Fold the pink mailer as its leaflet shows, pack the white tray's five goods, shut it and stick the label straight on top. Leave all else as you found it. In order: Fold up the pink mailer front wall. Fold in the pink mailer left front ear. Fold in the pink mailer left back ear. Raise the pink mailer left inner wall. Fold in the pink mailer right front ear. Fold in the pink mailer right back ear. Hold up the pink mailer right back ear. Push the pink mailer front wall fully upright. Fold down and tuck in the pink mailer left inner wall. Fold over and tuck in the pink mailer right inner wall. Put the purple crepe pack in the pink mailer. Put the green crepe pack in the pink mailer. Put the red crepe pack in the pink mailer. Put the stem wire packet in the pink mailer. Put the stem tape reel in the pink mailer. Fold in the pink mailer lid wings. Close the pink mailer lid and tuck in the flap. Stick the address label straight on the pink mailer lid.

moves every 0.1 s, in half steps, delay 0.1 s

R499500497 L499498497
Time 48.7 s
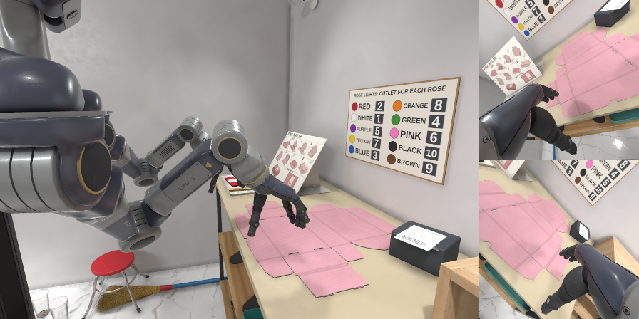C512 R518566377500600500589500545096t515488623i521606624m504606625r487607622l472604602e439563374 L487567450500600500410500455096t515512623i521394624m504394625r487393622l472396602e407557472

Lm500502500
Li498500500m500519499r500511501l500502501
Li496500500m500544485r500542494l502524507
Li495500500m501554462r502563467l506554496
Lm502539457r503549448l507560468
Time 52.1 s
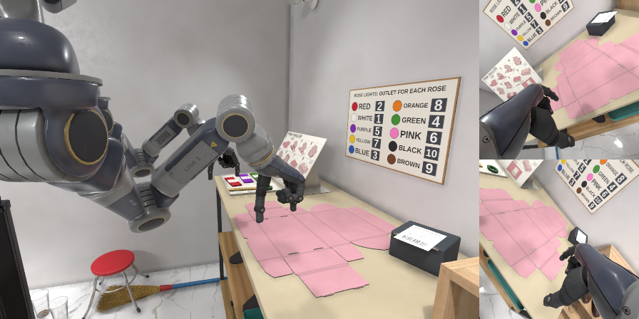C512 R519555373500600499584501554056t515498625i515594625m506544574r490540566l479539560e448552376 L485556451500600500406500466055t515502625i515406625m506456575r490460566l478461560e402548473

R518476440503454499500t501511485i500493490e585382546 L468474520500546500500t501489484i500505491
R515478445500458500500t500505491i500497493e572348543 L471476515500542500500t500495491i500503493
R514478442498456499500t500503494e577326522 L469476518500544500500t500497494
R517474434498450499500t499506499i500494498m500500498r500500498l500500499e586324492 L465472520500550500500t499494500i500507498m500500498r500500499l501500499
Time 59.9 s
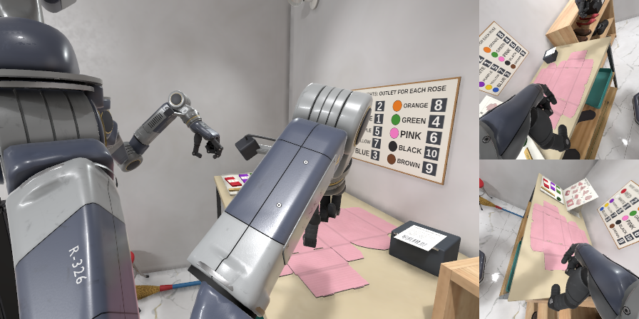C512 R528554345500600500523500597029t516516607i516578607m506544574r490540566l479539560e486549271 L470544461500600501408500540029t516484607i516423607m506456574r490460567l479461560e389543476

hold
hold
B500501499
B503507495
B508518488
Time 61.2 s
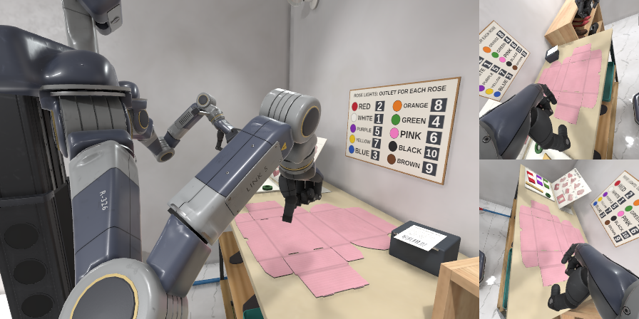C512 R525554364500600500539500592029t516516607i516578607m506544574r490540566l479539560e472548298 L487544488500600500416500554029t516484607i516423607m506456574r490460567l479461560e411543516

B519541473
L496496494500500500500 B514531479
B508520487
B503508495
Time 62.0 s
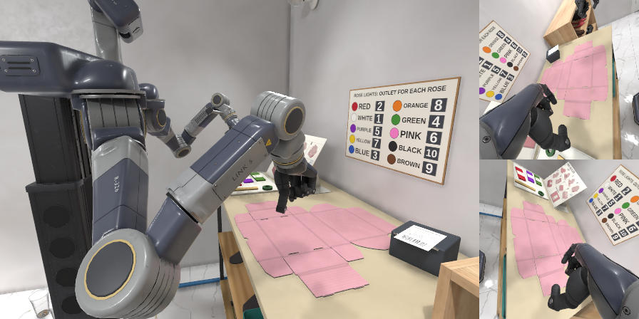C512 R525554374500600500547500588029t516516607i516578607m506544574r490540566l479539560e466549314 L499543501500600500422500562029t516484607i516423607m506456574r490460567l479461560e425543537

hold
hold
hold
hold
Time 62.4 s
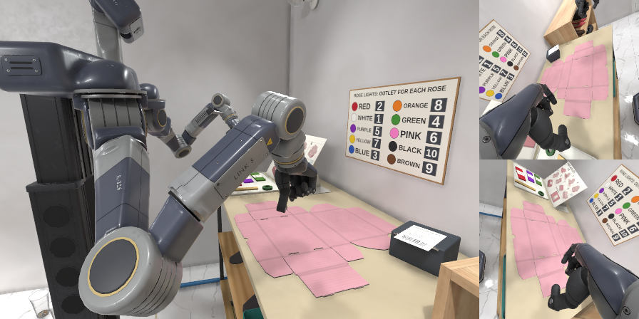C512 R526554375500600500547500588029t516516607i516578607m506544574r490540566l479539560e466549314 L499544501500600500421500562029t516484607i516423607m506456574r490460567l479461560e425543537

E494499
E481498
E469496
E471497
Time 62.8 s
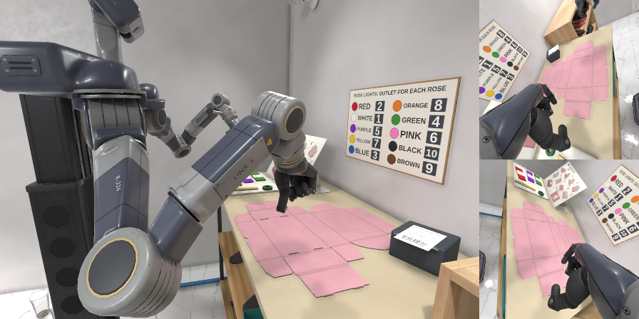C512 R526554375500600500547500588029t516516607i516578607m506544574r490540566l479539560e466549314 L499544501500600500421500562029t516484607i516423607m506456574r490460567l479461560e425543537

hold
hold
hold
hold
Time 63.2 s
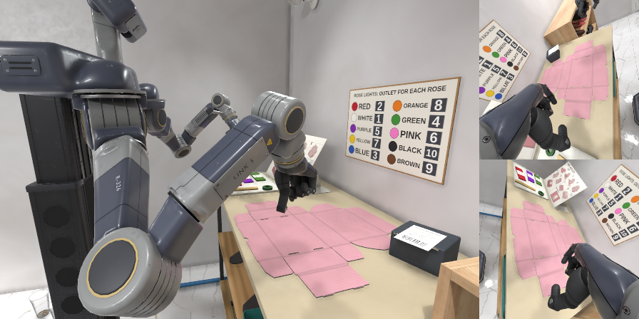C512 R525554375500600500547500588029t516516607i516578607m506544574r490540566l479539560e466549314 L499544501500600500421500562029t516484607i516423607m506456574r490460567l479461560e425543537

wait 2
R517506507500504498500 L517508495500494498500
R538512516502510498500 L539520487498486498500
R562520527504516499500 L565534482498480498500
R581528533505520497500 L582544478499474494500
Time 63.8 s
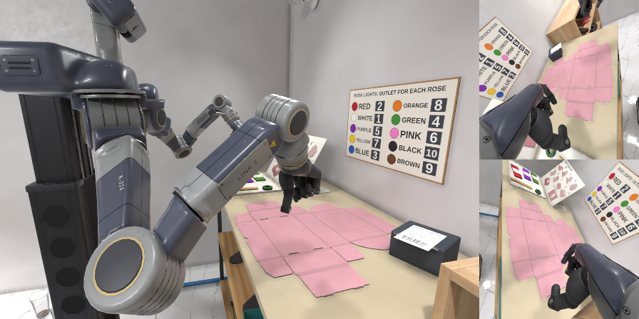C512 R529555376501600501550499587029t516516607i516578607m506544574r490540566l479539560e468549315 L503546500501600500418501558029t516484607i516423607m506456574r490460567l479461560e427544536

R595532537505524495500e543498529 L595550472497470493500
R600532542505526493500e547496532 L602552471498468491500r500500499
R602532543505528493500e549496538 L604552470498466491500
R602534543505528493500e550496545 L602552469498464491500
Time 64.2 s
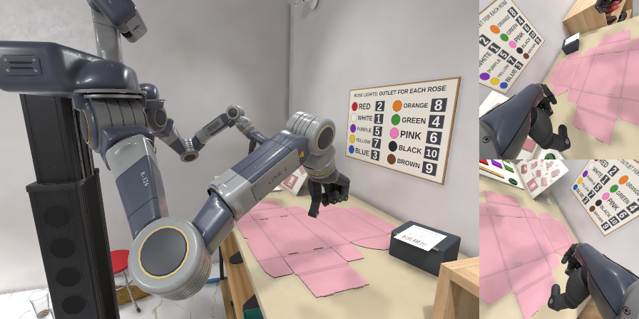C512 R547561383503600504562496578029t516516607i516578607m506544574r490540566l479539560e477548322 L521555495504600498409504542029t516484607i516423607m506456574r490460567l479461560e437547531

R600536540505526493500e547496548 L600556471498466491500
R595540537505524493500e543498549 L595560476500470492500
R576554527504520493500e528504542 L576568485500476492500
R556570515501514494500 L555578493499482494500
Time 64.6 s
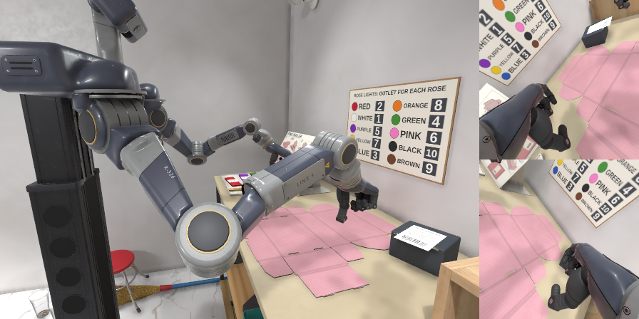C512 R569570393506600507576491565029t516516607i516578607m506544574r490540566l479539560e488547332 L544567489509600498402509518029t516484607i516423607m506456574r490460566l479461559e449550523

R534580505 L532584502
R519578498 L516584509e491524482
R511564494 L508568512e490518490
R507544497 L504548509500498498500e493512493
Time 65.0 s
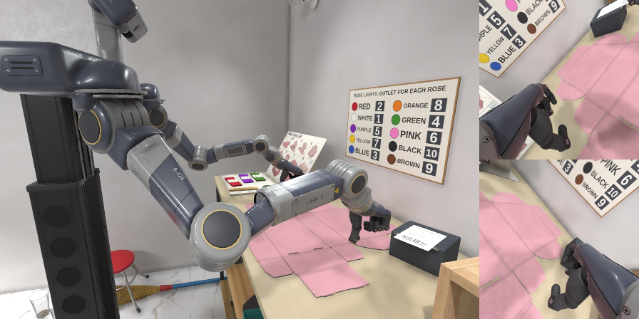C512 R581587396509599507581489558029t516516607i516578607m506544574r490540566l479539560e489551338 L555587489511599499401511508029t516484607i516422607m506456574r490460566l479461559e451555517

R502522498 L501524504
hold
hold
hold
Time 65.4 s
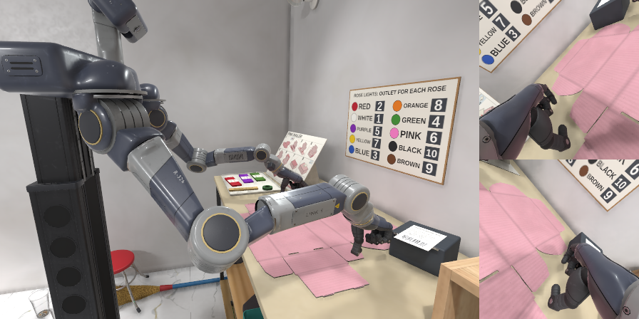C512 R582594395510599507580488558029t516516607i516578607m506544574r490540566l479539560e488553339 L556593490512599499401512508029t516484607i516422607m506456574r490460566l479461559e450556516

hold
hold
L498498502
L497498504
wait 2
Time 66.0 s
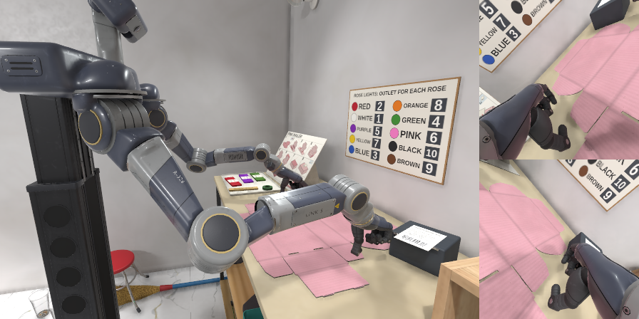C512 R582594395510599507581488558029t516516607i516578607m506544574r490540566l479539560e488553339 L556593490512599499401512508029t516484607i516423607m506456574r490460566l479461559e450556517

hold
R498514500 L498514500
R498528500 L498528500
R498530502 L498532498
R498526500 L496528499
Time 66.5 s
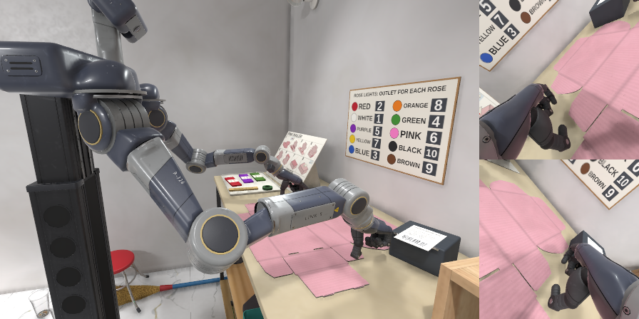C512 R582597395510599507581488558029t516516607i516578607m506544574r490540566l479539560e488554340 L556596490512599499401512507029t516484607i516423607m506456574r490460566l479461559e449557516

R496524499 L496522499
R498518500 L498518500
R498510500 L498512500
R498502502
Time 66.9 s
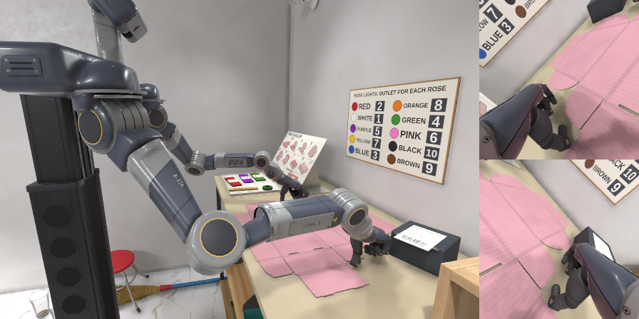C512 R582602395510599507581488558029t516516607i516578607m506544574r490540566l479539560e487555341 L556602490512599499401512507029t516484607i516422607m506456574r490460566l479461559e448559514

hold
hold
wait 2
R498502500 L498502500
R498508500 L498506500
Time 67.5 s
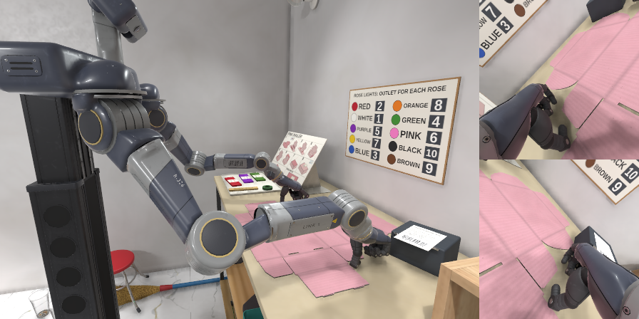C512 R582603395510599507581488558029t516516607i516578607m506544574r490540566l479539560e487555342 L556602490512599499401512507029t516484607i516422607m506456574r490460566l479461559e448559514

L498506500
hold
hold
R483506505 L491502492
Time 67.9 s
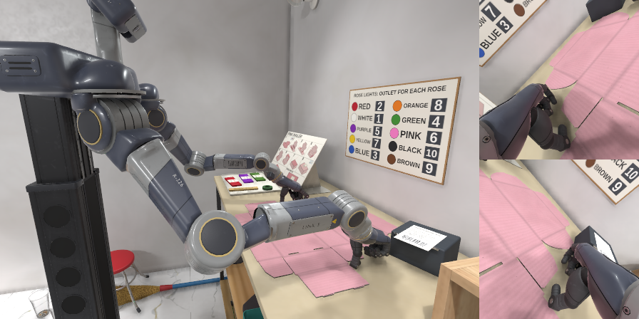C512 R582603395510599507581488558029t515517607i516578607m506544574r490540566l479539560e487555342 L556603490512599499401512508029t516483607i516422607m506456574r490460566l479461559e448559514

R465506509t501499500 L483502484
R449504508502504500500e464524485 L471502484500502500500t501501500
R438504502502506500500e454528483 L461502490500504500500
R435506499500506500500t503498501 L458502496500506500500t501502500
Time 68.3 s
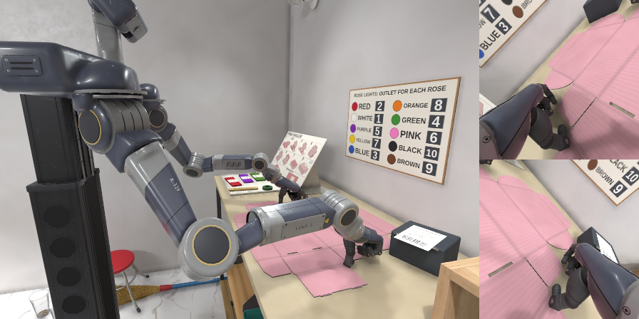C512 R577603396510599507581488557029t514517607i516578607m506544574r490540566l479539560e483558340 L553603488512599499401512508028t515483607i516423607m506456574r490460566l479461559e446561513

R437506500500506500500 L459502500498508500500
R445506501502506500500 L463504503498506500500
R455508501502506502500 L467506504500504500500t501502500e473508505
R473508501t502497500 L480506500
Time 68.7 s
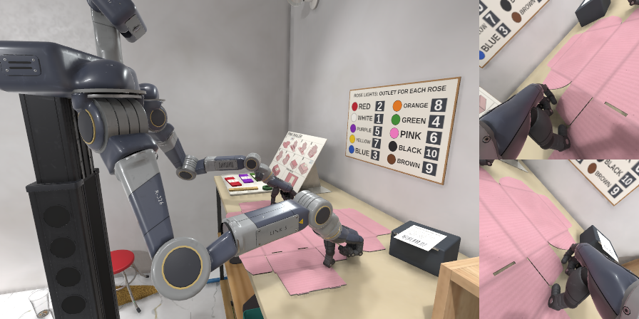C512 R564603396511599507584487553029t515517607i516578607m506544574r490540566l479539560e472565338 L545603488512599498402512513029t516483607i516422607m506456574r490460566l479461559e438564514

hold
R496508501500500500500
Rt502497500
R496504501t502497500 L496500499
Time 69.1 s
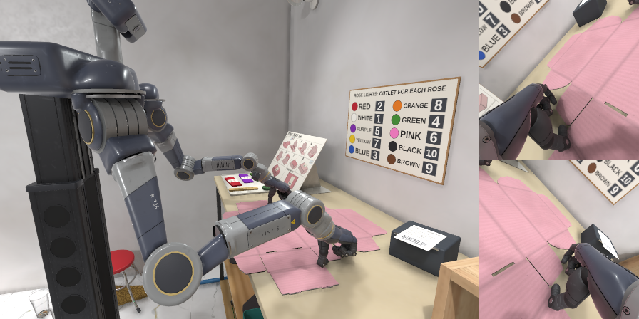C512 R562603396510599507584488552029t516517607i516578607m506544574r490540566l479539560e469566338 L543603488512599499402512514029t516484607i516422607m506456574r490460566l479461559e436565515

R498486500 L500482500
R502462500500498500500 L502456500t501501500
R498440512498486500500t499500500 L495428495500498498500t500499500
R482436527498472500500t499501499 L477420483500494498500
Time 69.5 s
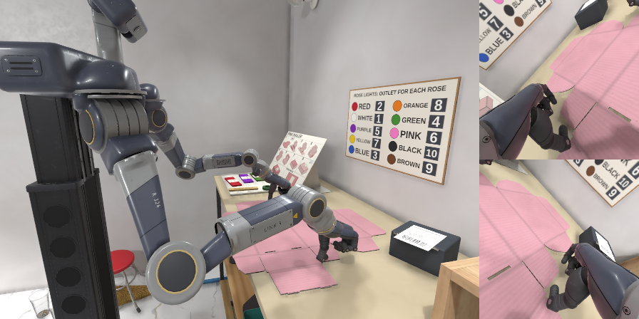C512 R562599396510599506584488553031t518514607i516578607m506544574r490540566l479539560e471566337 L543599488512599498402512514030t517485607i516422607m506456574r490460566l479461559e437564516

R460458545496458501500t499502499e529472485 L442446456501488496500e476518489
R444484558493446503500t499501500e526476491 L409476433501482494500e445544460
R436498565493442503500e526480501 L394490420499480494500
R436500565495442503500 L394492420499480496500
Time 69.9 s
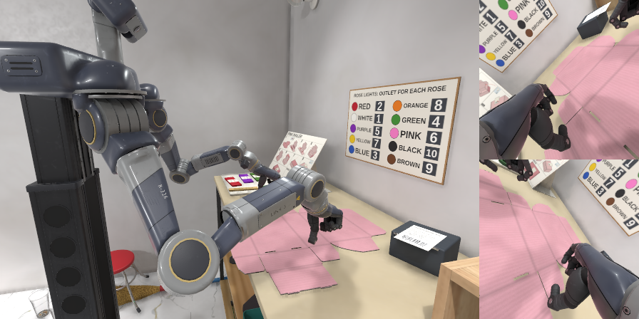C512 R553590407506600505560492579029t516516607i516578607m506544574r490540566l479539560e477560335 L529587477516599500401516504029t516484607i516422607m506456574r490460566l479461559e431568513

R446500557495450503500 L408494431501484496500
R454500546495458503500 L422496442501486496500e442530431
R457500542495460503500 L427496445500486498500e466506487
R451500551495456503500 L419496437500486498500e494486540
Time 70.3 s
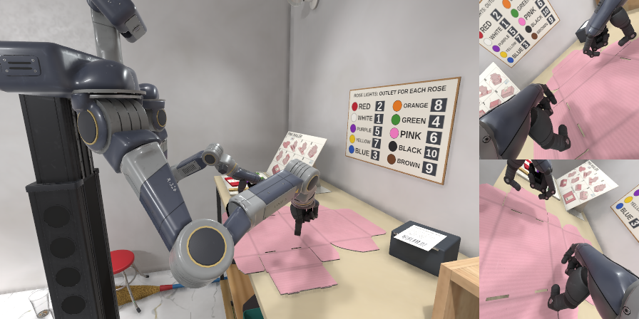C512 R541590418503600503528496596030t516516607i516578607m506544574r490540566l479539560e482557337 L510585463520598502402520491029t516484607i516422607m506456574r490460566l479461559e416578495

R445500560495450503500 L406500430501484496500e510484543
R447520559495454503500 L407520433501486494500e517486536
R457544551495464503500 L422542440502490490500e533480539
R473554535498478502500 L444550454502496490500e544480535
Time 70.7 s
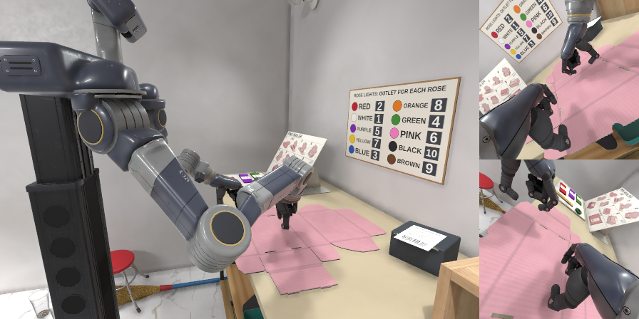C512 R531594430501600499494501600030t516516607i516578607m506544574r490540566l479539560e489554343 L492587449524597505405525481029t516484607i516422607m506456574r490460566l479461559e417574503

R488552518 L465546469501500494500e542484525
R497544505 L481530484e526492511
R498532500 L491510494500500498500
R498520498
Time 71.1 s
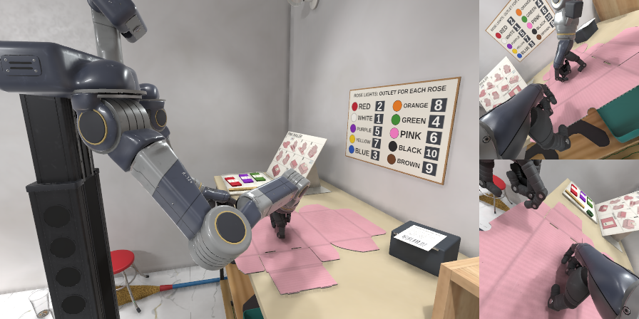C512 R528603434500600499488501599029t516516607i516577607m506544574r490540566l479539560e489556348 L486595443529596506407529480029t516484607i516422607m506456574r490460566l479461559e425571509

hold
R498520500i500500501
hold
hold
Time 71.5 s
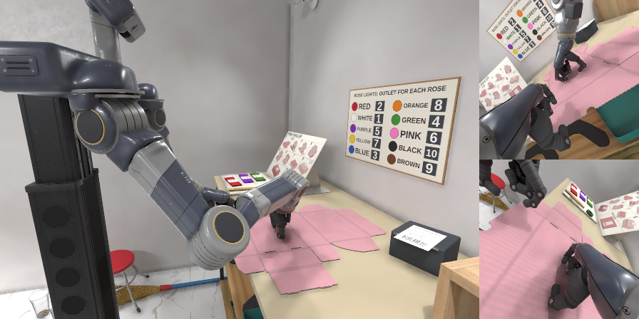C512 R528603434501600499488501599029t516517607i516578607m506544574r490540566l479539560e489556348 L486595443529595506407530480029t516484607i516422607m506456574r490460566l479461559e425571509

Ri500500502 L500500500
Rt500499500
Ri499500502 L502502500
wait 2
L502520500500500498500e515492509
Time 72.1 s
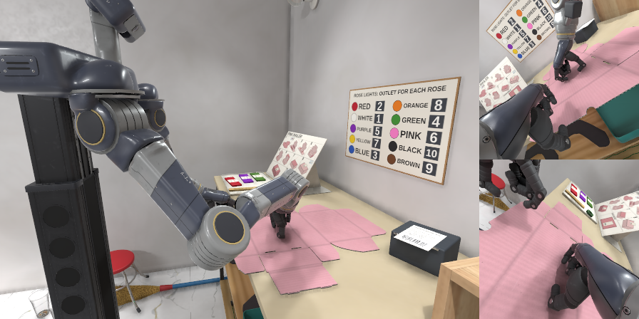C512 R528603434501600499488501599029t516516607i516577607m506544574r490540566l479539560e489557348 L486595443529595506407530480029t516484607i516422607m506456574r490460566l479461559e425571509

Ri499501502 L504540499501502494500e527484516
L514546501504502491500e524486513
Ri499501503 L524542505503500486500
L531526506502500488500
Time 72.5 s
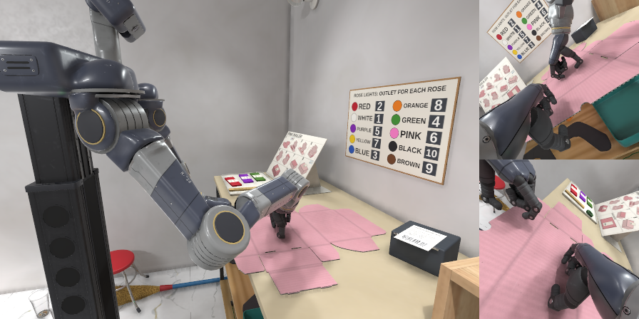C512 R528603434501600499488501599029t516516607i516577607m506544574r490540566l479539560e489556348 L489603443534594507408535481029t516484607i516422607m506456574r490460566l479461559e429569511

Rt500499501 L535508509501500494500
L531484508498500508500
Ri499502502 L525466509496500522500
Rt500499500 L526452515493500523500
